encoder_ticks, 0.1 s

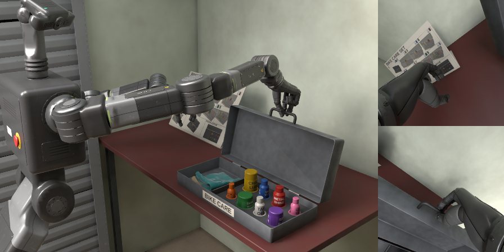R joints 103 30 -98 40 89 -53 13, 736 -321 279, 10 0 -99, 99 0 10, 0, tips 15 37 124, 23 52 126, 6 52 124, -10 42 57, -22 41 52. L joints 64 24 -56 86 26 -80 51, 630 122 152, 14 1 -99, -99 -7 -14, 46, tips 15 -17 124, 24 -77 125, 6 -77 125, -10 -40 66, -21 -39 60. Torso joints 302. Base. Camera -340 -1245 736, 55 76 -34, 81 -59 -2
3216,2388,934,2508,3063,1442,2194,0,15,37,124,23,52,126,6,52,124,-10,42,57,-22,41,52,2774,2316,1416,3028,2342,1136,2633,46,15,-17,124,24,-77,125,6,-77,125,-10,-40,66,-21,-39,60,302,0,0,2048

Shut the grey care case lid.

3222,2399,929,2530,3053,1446,2211,0,17,58,116,21,40,121,5,45,120,-10,42,56,-21,41,51,2773,2316,1416,3029,2342,1136,2634,46,15,-16,124,24,-77,125,6,-77,125,-10,-40,66,-21,-39,60,302,0,0,2048
